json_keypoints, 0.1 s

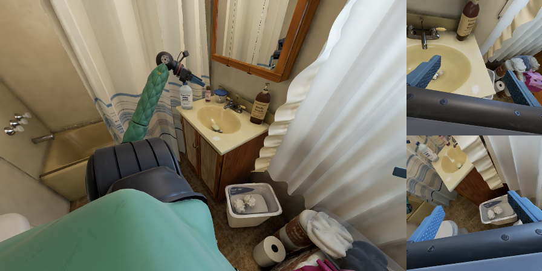R 613 -53 1094, 22 82 -53, 83 -44 -33, 110. L 503 717 1097, 74 -45 -50, -42 -89 18, 110. Camera 99 72 1376, 41 63 -66, 84 -54 0
{"right": {"points": [586.4, -150.8, 1157.3, 559.0, -23.9, 1115.4, 667.5, -81.2, 1072.4]}, "left": {"points": [414.4, 771.3, 1157.5, 475.8, 659.5, 1108.8, 530.3, 775.2, 1085.4]}}

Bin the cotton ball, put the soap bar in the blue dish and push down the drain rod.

{"right": {"points": [587.0, -150.6, 1182.4, 559.6, -23.7, 1140.5, 668.1, -81.0, 1097.6]}, "left": {"points": [415.0, 771.5, 1182.1, 476.4, 659.8, 1133.3, 530.9, 775.5, 1110.0]}}
